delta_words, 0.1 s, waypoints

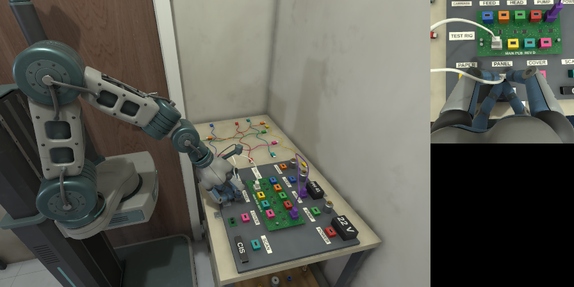R 29 523 495, 47 88 7, -50 33 -81, 8, tips 0 -18 156, 21 0 157, 0 10 152, -9 0 152. Base. Camera 562, -3 56 83, 100 5 0

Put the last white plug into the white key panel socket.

R left 1 up 3 away 2 cw 6 close 8t500515492i473500485m500485491r515500490 B500500500
